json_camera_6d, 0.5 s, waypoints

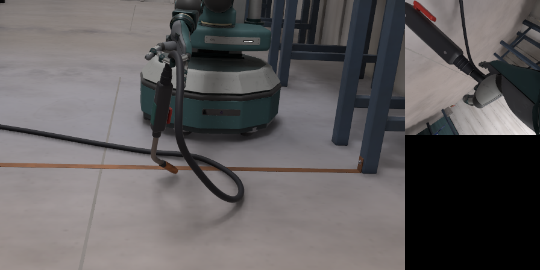R -116 -180 1257, -73 42 -54, 65 66 -38, 46, tips 14 27 124, 25 138 104, 5 36 99. Base. Camera 652, 6 -94 -33
{"arm": {"position": [-0.116, -0.180, 1.257], "rotation": [-0.195, 0.627, 0.754, 0.654, 0.656, -0.376], "gripper": 0.046, "thumb": [0.014, 0.027, 0.124], "index": [0.025, 0.138, 0.104], "middle": [0.005, 0.036, 0.099]}, "base": [0.000, 0.000, 0.000]}

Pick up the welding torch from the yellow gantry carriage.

{"arm": {"position": [-0.062, -0.177, 1.254], "rotation": [-0.121, 0.617, 0.777, 0.710, 0.601, -0.367], "gripper": 0.044, "thumb": [0.014, 0.027, 0.124], "index": [0.025, 0.139, 0.103], "middle": [0.005, 0.034, 0.096]}, "base": [0.000, 0.000, 0.000]}
